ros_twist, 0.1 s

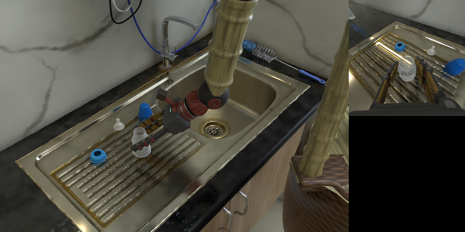R 240 584 888, 7 76 -64, 99 -10 -1, 51. Camera -483 479 1611, 75 0 -66, -2 -100 -2

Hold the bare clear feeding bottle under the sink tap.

twist: {linear: {x: 0.000, y: 0.000, z: 0.000}, angular: {x: 0.00, y: 0.00, z: 0.00}}
gripper: {position: 0.036}
